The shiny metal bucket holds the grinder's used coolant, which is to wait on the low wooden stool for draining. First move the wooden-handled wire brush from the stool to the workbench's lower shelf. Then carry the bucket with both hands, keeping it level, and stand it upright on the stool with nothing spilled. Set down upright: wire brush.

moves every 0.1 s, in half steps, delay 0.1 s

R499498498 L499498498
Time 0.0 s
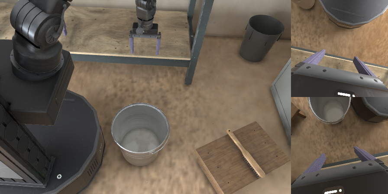C553 R503696460500600500400500507110e474556426 L387691489500600500400500507110e354556449

R499500498 L499500498
R500506500e500510500 L500508500e500510500
R500516500e500518500 L500516500e500520500
R497524500e500526500 L499524498e500526500
R497530500e500534500 L499530498e500534500
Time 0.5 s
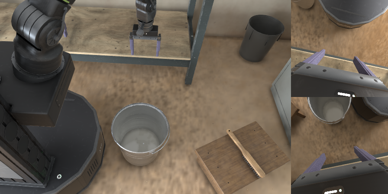C553 R503700460500600500400500507110e475560426 L387695489500600500400500507110e354560449

R499538498e500540500 L499540498e500542500
R500544497e501546504 L500546500e503546503
R500548500e502548506 L500550500e504548505
R498544501e503544503 L499544498e501544502
R499540498e501542502 L499540498e500542500
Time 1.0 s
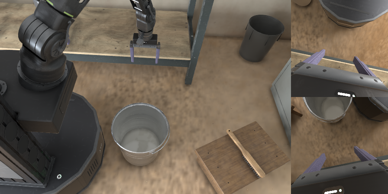C553 R503712460500600500400500507110e475569427 L387707489500600500400500507110e355570450

R499538498e500540500 L500538500e500540500
R499536498e500540500 L500536500e500540500
R499536498e500540500 L499538498e500540500
R499538498e501542502 L499540498e500542500
R500538500e500542500 L497538500e500540500
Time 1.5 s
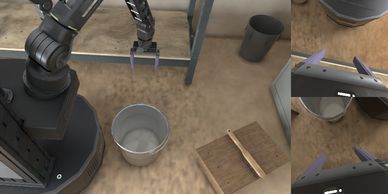C553 R503723460500600500400500507110e475581427 L387718489500600500400500507110e355581450

R500538500e500542500 L500538500e500540500
R499538498e500540500 L500538500e500540500
R499536498e500538500 L499536498e500540500
R500536500e500540500 L499538498e500540500
R500536500e500540500 L500538500e500540500
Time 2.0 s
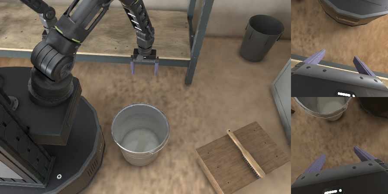C553 R503734460500600500400500507110e475592427 L387729489500600500400500507110e355593450

R499538498e501542502 L500540500e500542500
R499540498e501542502 L500540500e500542500
R500540500e500542503 L499540498e500542500
R500538500e498542501 L499538498e500540500
R499536498e500540500 L500538500e500540500
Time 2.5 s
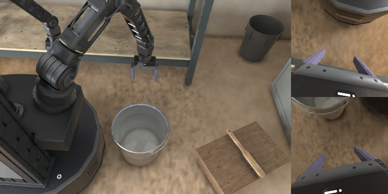C553 R503746460500600500400500507110e475604427 L387741489500600500400500507110e355604450

R499536498e500538500 L500536500e500540500
R500536500e500540500 L499536498e500540500
R500538500e500542500 L499540498e500542500
R500540500e500542500 L500542500e500544500
R500540500e500542500 L500540500e498542501
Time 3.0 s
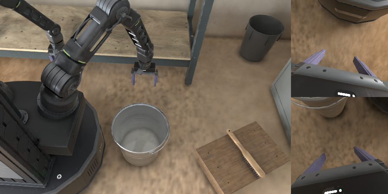C553 R503757460500600500400500507110e475615427 L387752489500600500400500507110e355615450

R500536500e500540500 L500536500e497540500
R500528500e497534497 L500530500e497534497
R499520498e496526495 L499520498e497526497
R497510500e499514498 L499510498e499514498
R498502501 L500504500
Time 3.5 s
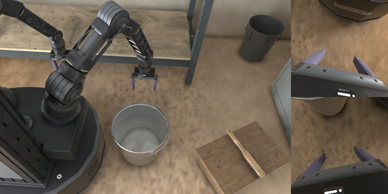C553 R503765460500600500400500507110e474625426 L387761489500600500400500507110e354625449

hold
hold
hold
R508498493500500497500
R518496484499498496495
R532494472498496494500
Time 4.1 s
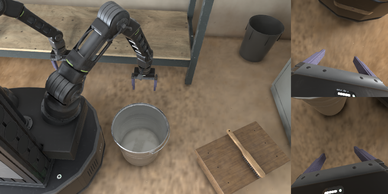C553 R504765459501600500400501507110e474625426 L387761489500600500400500507110e354626449

R547494459498496491489
R559492446497496487500
R571488438497494484484
R578486432497492484500
R583488428496492483494
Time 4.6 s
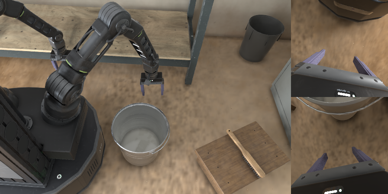C553 R520763445512599497401512501093e477623420 L387761489500600500400500507110e354626449

R581488429496492483500
R581486429496494483493
R581486429494494481500
R581486429494492481494
R583486431496492483500
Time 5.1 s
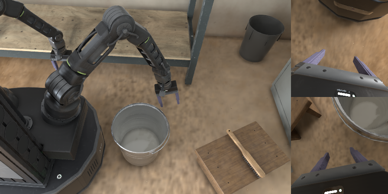C553 R541760427526596494404526494080e480624416 L387761489500600500400500507110e354626449

R581484429496492483494
R580486430496492483500
R580486430496494483494
R581484429496494483500
R581484432496492483494
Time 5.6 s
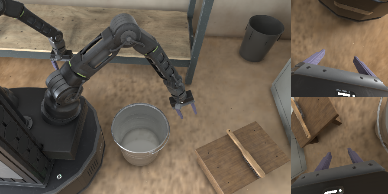C553 R564757408542591492410540485062e486627409 L387761489500600500400500507110e354626450

R581486429496492483500
R580484430496492483494
R580484430497492481500
R581484432497492481494
R581486432496494483500
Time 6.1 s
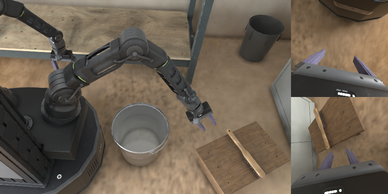C553 R589753386558581493420555476045e495635395 L387761489500600500400500507110e354626450

R578490435496494483496
R575500446495494486500
R568508457498494489500
R555514468499496493500
R541516480500498494500
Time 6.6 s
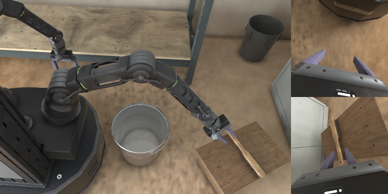C553 R608753372567574493428563470039e500646383 L387761489500600500400500507110e354626450

R527516492
R516512497
R507506499
hold
hold
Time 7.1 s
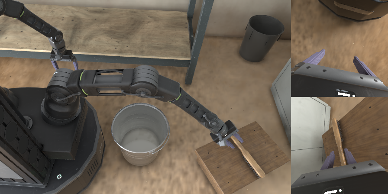C553 R615757369569572494430564469039e502655377 L387761489500600500400500507110e354626450

hold
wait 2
R498496501
hold
R498496501
hold
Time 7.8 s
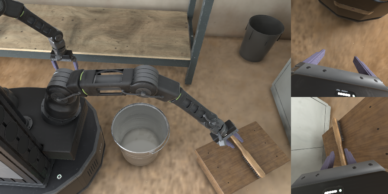C553 R615757369569572494430564469039e502655378 L387761489500600500400500507110e354626450

hold
hold
R504506499
R511516498
R521526497500498500500
R529532496
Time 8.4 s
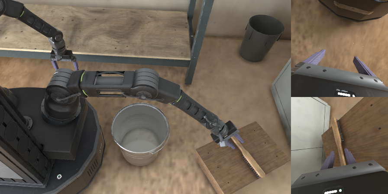C553 R617759369569572494430564469039e503657377 L387761489500600500400500507110e354626450

R529530493
R524524495
R516516497
R509508498
hold
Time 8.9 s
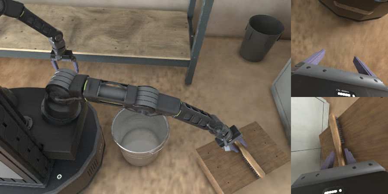C553 R624767368569572494430564468039e503674372 L387761489500600500400500507110e354626450

hold
R500496500499500498461
R500498500
hold
hold
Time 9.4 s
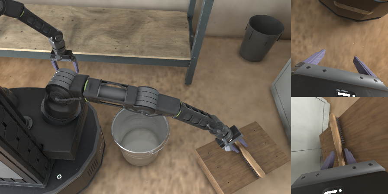C553 R624767368569572494430564468032e503676373 L387761489500600500400500507110e354626450

hold
hold
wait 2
R500494500
R500480500
R500464500
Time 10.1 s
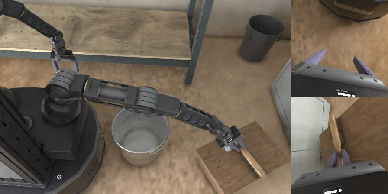C553 R624767368569572494430564468020e503676373 L387761489500600500400500507110e354626450

R497456500
R497460500
R500474500
hold
hold
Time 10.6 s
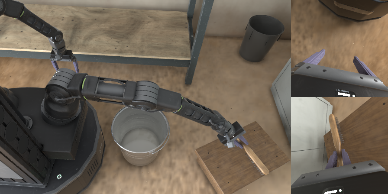C553 R624758368569572494430564468020e503667372 L387761489500600500400500507110e354626450

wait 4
R500496497
hold
R499498498
hold
hold
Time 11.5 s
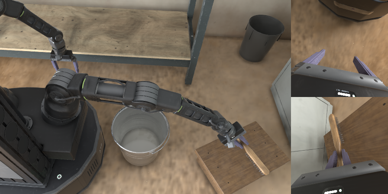C553 R624758368569572494430564468020e503667372 L387761489500600500400500507110e354626450

R494492511500498500500
R486486523500494500500
R473476542499492498500
R462472560500490500500
R452464573500488500500
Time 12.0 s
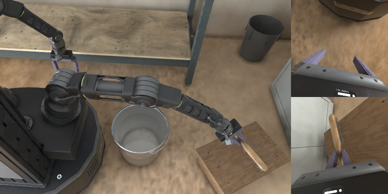C553 R620755375570572497432564465020e502656377 L387761489500600500400500507110e354626450

R443462584500486500500
R442458585500486500500
R440460587500484500500
R441460588498484501500
R443460590498486501500
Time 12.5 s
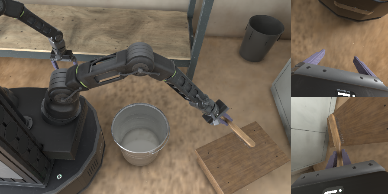C553 R606746396570572506437565457020e497639392 L387761489500600500400500507110e354626450

R443460590500484500500
R441460588500484500500
R441462588500484500500
R441466591500484500500
R441472591500484500500
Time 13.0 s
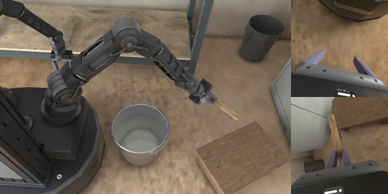C553 R589736420568572516444564448020e486625404 L387761489500600500400500507110e354626450

R441478591500482500500
R440488592500480500500
R438494594500480500500
R438498594500482500500
R435500593500482500500e474494531
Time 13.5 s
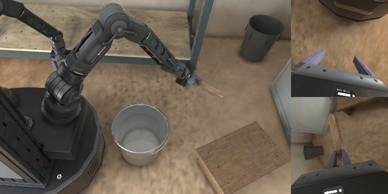C553 R573731446564572528454564439020e476618412 L387761489500600500400500507110e354626450

R435498593500480497500
R437498592500480500500
R438498594500480500500
R435498593502480499500
R437496592502480499500
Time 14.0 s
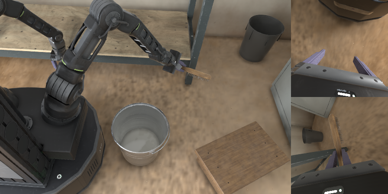C553 R555732472557572539466564431020e469617421 L387761489500600500400500507110e354626449

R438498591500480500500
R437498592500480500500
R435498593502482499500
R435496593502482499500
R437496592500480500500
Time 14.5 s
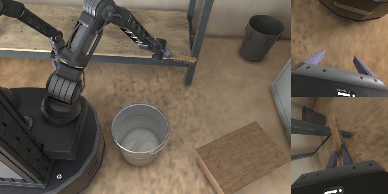C553 R538732498549572549479564426020e462618430 L387761489500600500400500507110e354626449

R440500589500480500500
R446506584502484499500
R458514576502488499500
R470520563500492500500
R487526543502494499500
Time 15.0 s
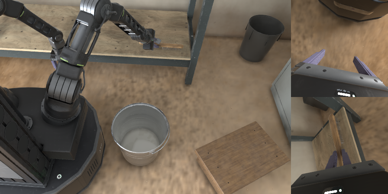C553 R522734523541572556491564424020e458624439 L387761489500600500400500507110e354626449

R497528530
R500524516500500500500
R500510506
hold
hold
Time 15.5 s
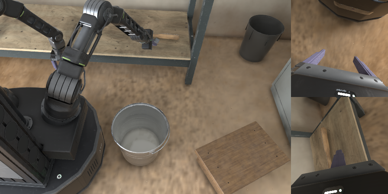C553 R521741531539572557493564424000e458631444 L387761489500600500400500507110e354626449

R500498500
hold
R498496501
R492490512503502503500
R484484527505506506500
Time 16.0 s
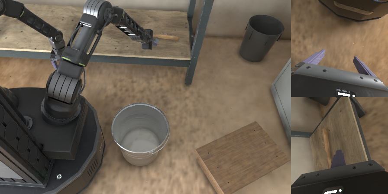C553 R521741531539572557493564424000e458631444 L387761489500600500400500507110e354626449

R477478547506510510500
R470470566509514513500
R468472570512516516500
R471476567513516518500
R482486561513520521500
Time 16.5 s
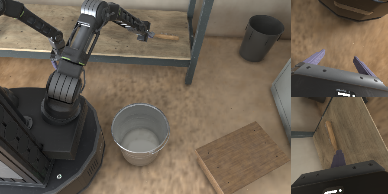C553 R514735545538572558478568430000e454634448 L387761489500600500400500507110e354626449

R489494555514522522500
R494500551515524524500
R497502548515524524500
R497506545514524522500
R499514541514524522500
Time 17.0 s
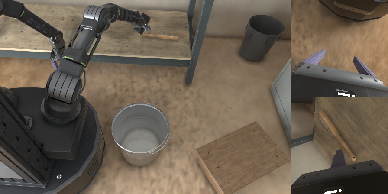C553 R511735561534572560449568447000e454645453 L387761489500600500400500507110e354626449

R501526531515524524500
R501534523514526522500
R499530508511526522500
R496524493510524521500
R496510474507522518500
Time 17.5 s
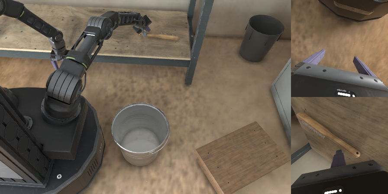C553 R511743568533573560424559471000e454659457 L387761489500600500400500507110e354626449

R492502457503520516500
R492498448502520514500
R491498450500522516500
R492498451500522516500
R495498451502522514500
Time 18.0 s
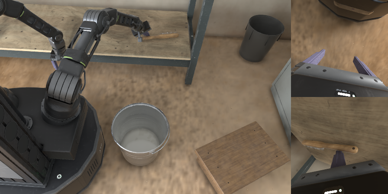C553 R509744557533576556412546491000e451649456 L387761489500600500400500507110e354626449

R499498450502522514500
R506498449500524516500
R510498451500524516500
R512498450501524513500
R510496451501524513500
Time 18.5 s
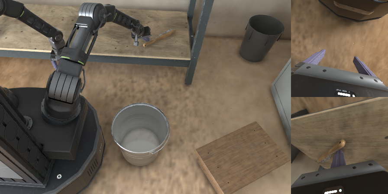C553 R510745542534580549406532514000e450638452 L387761489500600500400500507110e354626449

R509492455502524514500
R507482462502526514500
R500470473502528514510
R500460484505530514507
R502458493505532514521e464492505
